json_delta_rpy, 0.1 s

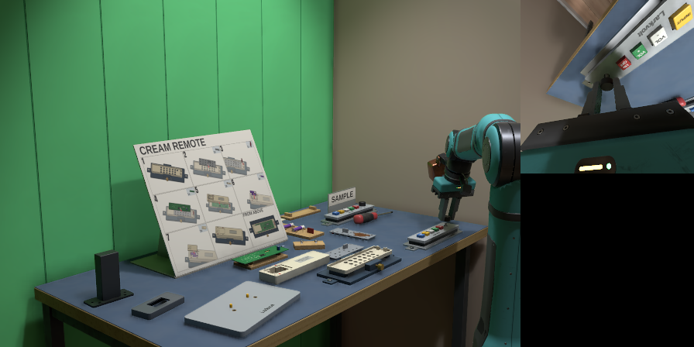R 342 -476 55, 23 -19 -95, 63 78 0, 22. Camera -244 1280 514, 57 -80 -18, -82 -58 -1

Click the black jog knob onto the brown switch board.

{"arm": {"position": {"x": 0.3, "y": 0.8, "z": -2.3}, "rotation": {"roll": 0.0, "pitch": 0.1, "yaw": -2.0}, "grip": 0.00}}
